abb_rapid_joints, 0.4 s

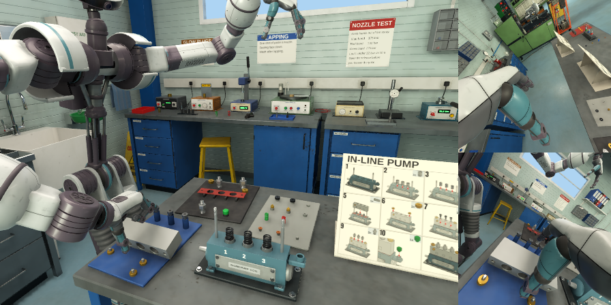R joints 55 84 -85 117 149 -42 -107, 367 -277 93, 0 43 -90, 5 90 43, 85, tips 21 -14 152, 22 130 153, 8 54 95. L joints 107 61 -58 106 71 -106 51, 635 370 638, -1 0 -100, -96 -27 1, 119, tips 21 14 152, 30 -130 154, 6 -130 154. Torso joints 557. Base. Camera 873 -817 540, -36 88 -32, 93 37 -3
T_ROB_R: MoveAbsJ [54.8,84.1,-84.6,116.5,148.8,-41.8,-107.0], vmax, fine, tool0;
T_ROB_R: g_MoveTo 85.5;
T_ROB_R: Set_thumb [21.2,-13.9,151.6];
T_ROB_R: Set_index [21.6,129.9,152.6];
T_ROB_R: Set_middle [8.4,54.0,95.3];
T_ROB_L: MoveAbsJ [106.6,60.9,-58.2,106.0,71.2,-105.7,51.4], vmax, fine, tool0;
T_ROB_L: g_MoveTo 119.0;
T_ROB_L: Set_thumb [21.5,13.6,151.9];
T_ROB_L: Set_index [29.9,-129.6,153.6];
T_ROB_L: Set_middle [5.8,-130.1,154.5];
Set_torso [556.6];
Set_base [0.0,0.0,0.0];

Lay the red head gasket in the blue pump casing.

T_ROB_R: MoveAbsJ [57.7,84.1,-83.0,120.8,141.7,-40.4,-96.7], vmax, fine, tool0;
T_ROB_R: g_MoveTo 64.1;
T_ROB_R: Set_thumb [21.3,3.3,153.0];
T_ROB_R: Set_index [21.8,118.1,154.2];
T_ROB_R: Set_middle [8.8,53.8,93.4];
T_ROB_L: MoveAbsJ [106.6,60.9,-58.2,105.9,71.2,-105.6,51.4], vmax, fine, tool0;
Set_base [0.0,-0.1,0.0];
